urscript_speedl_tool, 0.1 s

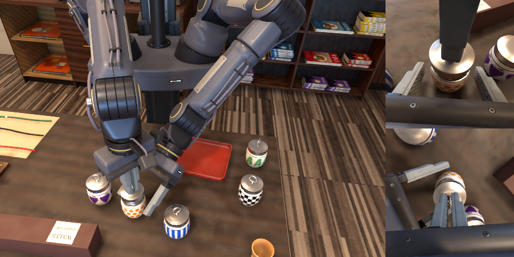R -120 501 412, 0 100 0, -73 0 -69, 5. L -116 556 417, -52 56 -65, -78 0 63, 75. Camera 1371, 2 63 77, 100 -3 0

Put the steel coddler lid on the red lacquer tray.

speedl(in_tool([0.000, 0.000, 0.000, 0.00, 0.00, 0.00]), a=5) # right
rq_move(255) # right
speedl(in_tool([-0.001, 0.000, -0.023, 0.00, 0.00, 0.00]), a=5) # left
rq_move(81) # left
